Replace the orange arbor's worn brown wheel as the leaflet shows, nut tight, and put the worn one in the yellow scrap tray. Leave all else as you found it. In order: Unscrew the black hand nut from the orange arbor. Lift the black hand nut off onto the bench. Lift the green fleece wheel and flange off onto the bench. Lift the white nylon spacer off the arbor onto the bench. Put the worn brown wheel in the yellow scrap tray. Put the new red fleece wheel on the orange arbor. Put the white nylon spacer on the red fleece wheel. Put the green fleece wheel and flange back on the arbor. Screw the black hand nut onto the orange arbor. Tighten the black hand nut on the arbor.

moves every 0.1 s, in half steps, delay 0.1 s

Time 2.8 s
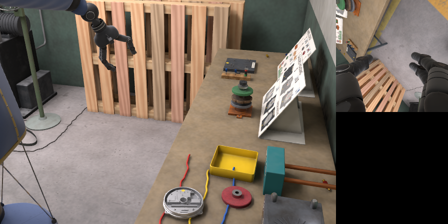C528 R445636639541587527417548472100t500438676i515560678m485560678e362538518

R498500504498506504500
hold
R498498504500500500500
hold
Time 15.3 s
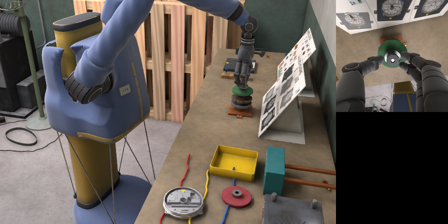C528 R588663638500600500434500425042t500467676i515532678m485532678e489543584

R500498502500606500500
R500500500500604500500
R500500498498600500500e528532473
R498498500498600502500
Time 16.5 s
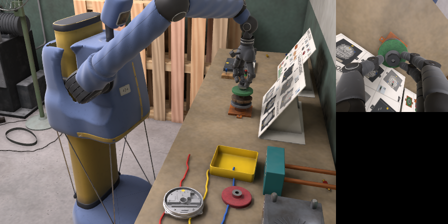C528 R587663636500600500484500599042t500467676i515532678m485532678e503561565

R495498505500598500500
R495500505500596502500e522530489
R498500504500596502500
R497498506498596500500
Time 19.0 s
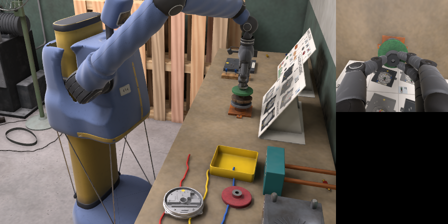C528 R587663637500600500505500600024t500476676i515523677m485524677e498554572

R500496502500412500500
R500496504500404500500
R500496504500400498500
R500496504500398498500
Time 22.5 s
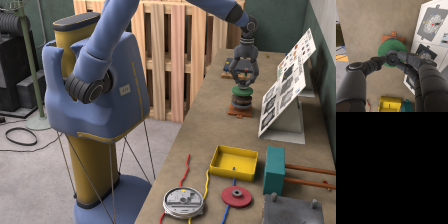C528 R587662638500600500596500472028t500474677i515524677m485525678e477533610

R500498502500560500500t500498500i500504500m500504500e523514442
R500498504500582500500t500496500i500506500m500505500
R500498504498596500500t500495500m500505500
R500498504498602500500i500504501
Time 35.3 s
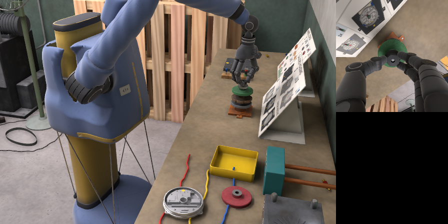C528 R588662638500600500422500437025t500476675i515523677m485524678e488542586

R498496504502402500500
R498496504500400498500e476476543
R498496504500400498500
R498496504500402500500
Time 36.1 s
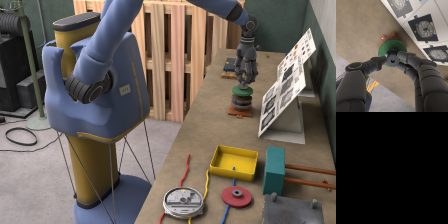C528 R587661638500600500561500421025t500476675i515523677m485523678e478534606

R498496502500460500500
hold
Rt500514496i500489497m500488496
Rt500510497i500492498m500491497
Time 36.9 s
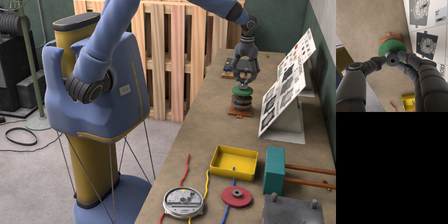C528 R587659638500600500580500440025t500475676i515523678m485524678e477533606

R495438491500512500500e495498455
R489434472500522500500t500512496i500491497m500490497e488496448
R480448449500530500500e483494445
R473478424498536500500t500513495i500489496m500488496e488502422
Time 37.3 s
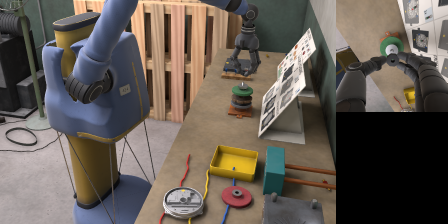C528 R586646633500600501572500430025t500475676i515523678m485524678e472531594

R471514408498540500500t500515495i500488496m500487496e505520392
R471548408500540502500t500516494i500487496m500486495e516534383
R474570418500542502500e524544388
R476584431498542502500e528548403
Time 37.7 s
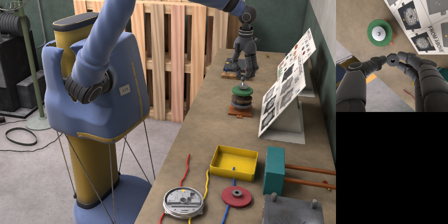C528 R579652614501600501548501412025t500476676i515522677m485523677e474537568

R479594443498542502500e530548423
R483600458498542502500
R488604468498540500500
R491604479498538500500
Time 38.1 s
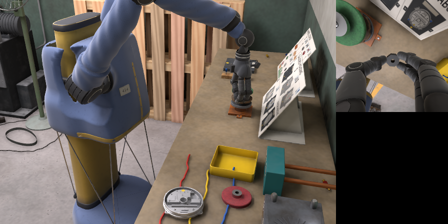C528 R576674601500600501517501401025t500476676i515522677m485523677e481548553

R493594489498534500500
R496574498500522500500
R498554502500512498500e528530485
R498538504
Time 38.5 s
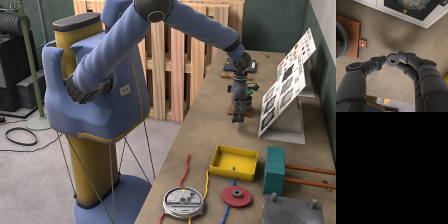C528 R575693598499600501495501400025t500476676i515522677m485523677e488558546

R498524504
R500514502t500514495i500489496m500488496
R500506502t500510497i500492498m500491498
R500502502t500511496m500491497
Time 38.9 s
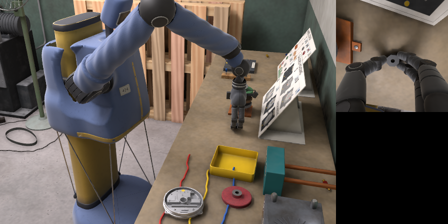C528 R575698598500600500494500400025t500475676i515522677m485523677e490559546

Rt500514495i500490497m500489496
Rt500516495i500488496m500487496
Rt500516494
Rt500509497i500493498m500493498
Rt500501500i500499500m500499500
R500500504t500499500i500502500m500501500
R500498504t500497500i500503500m500503500
R500492502t500497500i500504500m500504500
R500480502t500493500i500508500m500507500
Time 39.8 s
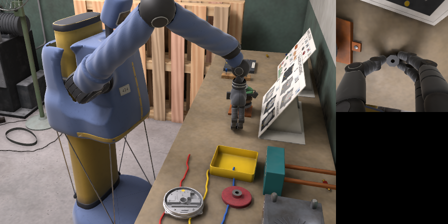C528 R575698598500600500494500400030t500473676i515525677m485526677e490559546

R500458504499500496500t500485500i500516500m500515500
R497432506498498488500t500478501i500523501m500522501
R495406507499494476500t500474500i500526500m500526500
R497388510498492464500t500475500i500525500m500526500e404446478
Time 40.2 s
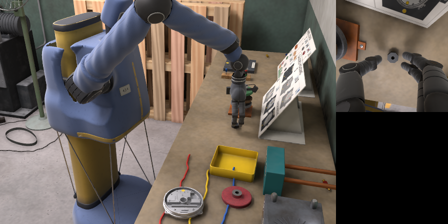C528 R575687599507600499495500400068t500454677i515544678m485544678e480552544

R500380518497492455500i500517500e399446485
R502378531498492453500e405456486
R509384541499492460500e422466494
R514390552499492472500
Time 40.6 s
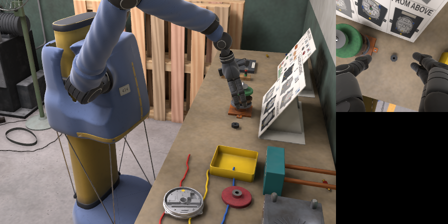C528 R576661604539592499501499400109t500434676i515565678m485565678e458541543

R520398565499492490500
R528408582501490510500
R535436595501490526500e552482585
R538474599500492536500
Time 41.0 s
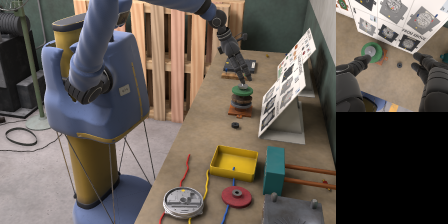C528 R581639619541591502508499400109t500433676i515565678m485565678e461535556

R535520591499492542500e611520598
R526568570497492544500e620540591
R517592542495492538500e612550572
R507586521495494526500e588550541
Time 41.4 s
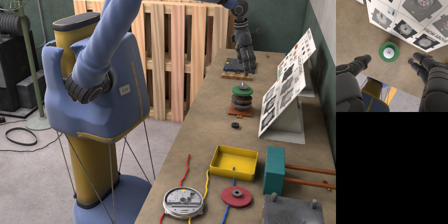C528 R587648636510599502514500401110t500433676i515565678m485565678e485542577

R499576508496498516500
R498570504
R498560502
R498546502
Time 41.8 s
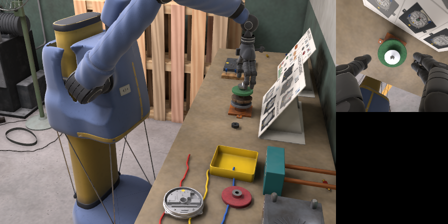C528 R588665638500600500516500401110t500433676i515565678m485565678e495549578

R500532502
R500518502
R498508502
R498502502
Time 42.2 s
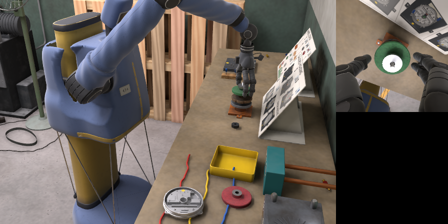C528 R588672638500600500516500401110t500433676i515565678m485565678e497552577

R500500502
R500500504
hold
hold
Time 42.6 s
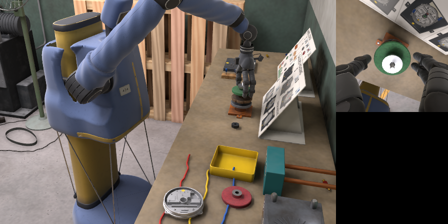C528 R588672638500600500516500401110t500433676i515565678m485565678e497552576

Rt500506500i500498500m500496500
Rt500514500i500489500m500488500
Rm500488500
Ri500489500m500490500
Rt500497500i500501500m500498500
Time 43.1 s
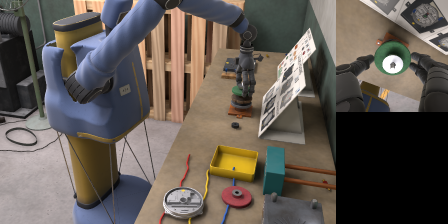C528 R588672638500600500516500401094t500442676i515558678m485558678e497552576

Rt500506500i500495500m500492500
Rt500515500i500489500m500486500
Rt500518499i500487499m500485499
Rt500521498i500484499m500481499
R500490502t500521498i500484499
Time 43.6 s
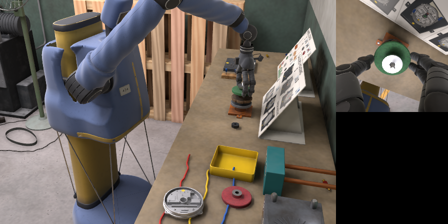C528 R588672638500600500516500401092t500442677i515556678m485556678e497552576

R498480502
R498460502t500521498
R500442502
R500434502
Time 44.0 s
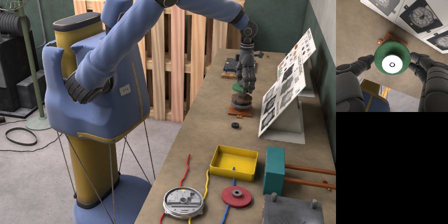C528 R588665638500600500516500401091t500442677i515556678m485556678e494549578

R498434502
R491442491
R479456475500504502500
R462476451500508500500
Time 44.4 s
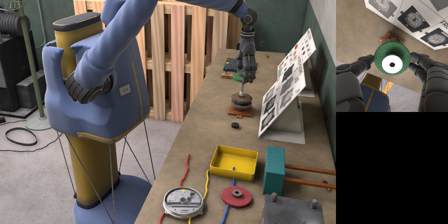C528 R585652635500600500515500401091t500442677i515556678m485556678e487543578

R444496431500510500500
R436510417500512502500
R432522415500512502500e452500417
R432532415500512502500e452506415
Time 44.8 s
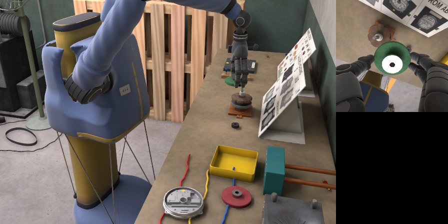C528 R572655617500600500506500400091t500442677i515556678m485556678e476542560

R434538417500512500500e456512416
R437546422498512500500
R441554426498514502500
R446566433500512502500
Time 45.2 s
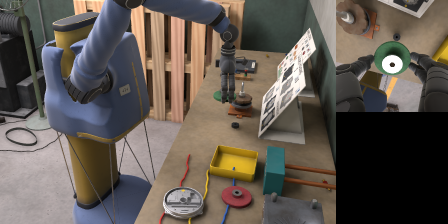C528 R558666599501600500496500400091t500442677i515556678m485556678e466546541

R449576437500512502500
R458584448498512502500e497538445
R470588466498512500500e511540457
R484578484498508500500e524538469
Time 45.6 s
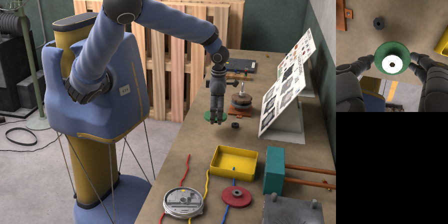C528 R549686587500600500487500401091t500442677i515556678m485556678e465554528

R493562495500504500500e529532481
R496546500
R498530502500502500500
R500516502
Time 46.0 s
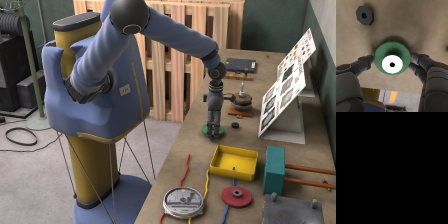C528 R548697586500600501484500401091t500442677i515556678m485556678e470560525

R500510504
hold
hold
Rt500517499i500487499m500485499
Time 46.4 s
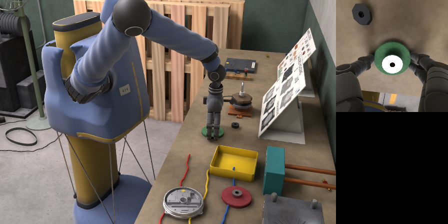C528 R548699586500600500484500401092t500442676i515556678m485557678e471560525

Rt500506500i500495500m500494500
Rt500499500i500501500m500501500
R500496502t500498500i500502500m500502500
R500484502t500497500i500503500m500503500
R500468504500498498500t500497500i500504500m500504500
R499442506497496490500t500495500i500506500m500506500
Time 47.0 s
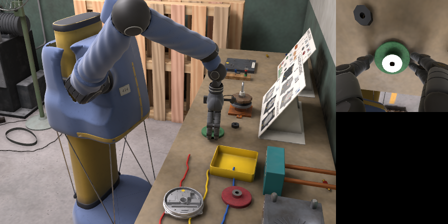C528 R548695586500600500485500401099t500438677i515559678m485560678e469559525

R503420510496494481500m500504500e441462505
R512404530496492471500e434456510
R528398550495488461500e440458513
R541406563495486457500e454466516
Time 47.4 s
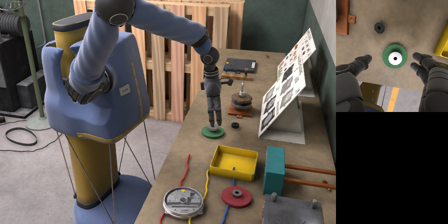C528 R552675592522597498492499400106t500435677i515564678m485563678e456549528

R549420573497488459500e475476519
R558432582499486472500e504480531
R564442588501486488500e533482544
R571450595503486510500e564486568
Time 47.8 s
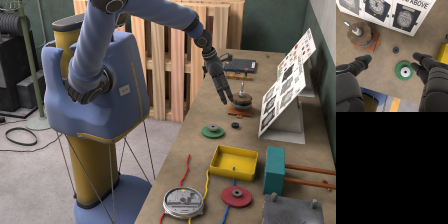C528 R565660609542591500502499400107t500435677i515564678m485563678e457543537

R573458596500486530500e592496588
R573468592497486538500e623526582
R568478587497488538500e642554574
R557492576498490534500e622546586
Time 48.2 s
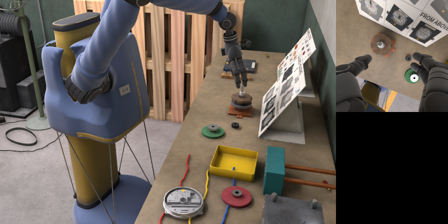C528 R581652629516599502512500401107t500435677i515564678m485563678e482547557

R545504562497492526500e586524599
R527510544496496518500e557514580
R511514522497498512500e535512547
R503510506e518510520
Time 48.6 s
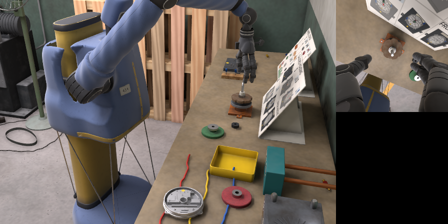C528 R587655638500600500516500401107t500435677i515564678m485563678e495551573

Re507506505
hold
hold
R500512502t500506500i500497500m500497500
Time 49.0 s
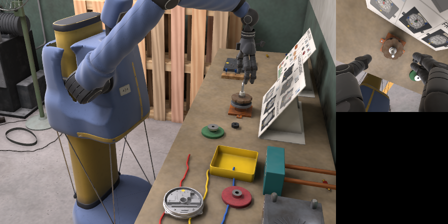C528 R587655638500600500516500401107t500435677i515564678m485563678e496551574

R500528502t500514500i500489500m500489500
R500544502t500513500i500488500m500488500
R500554504i500488500m500488500
R498554504i500488500m500488500
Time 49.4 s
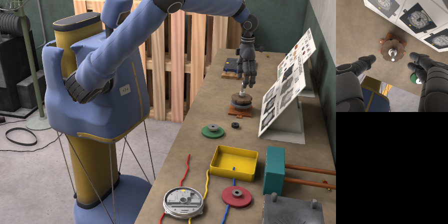C528 R588665638500600500516500401082t500448677i515552678m485552678e500556571

R498550502t500502500i500488500m500488500
R498538502500498500500t500507500i500488500m500488500
R498526502t500512500i500488500m500488500
R500514502t500512500i500488500m500488500
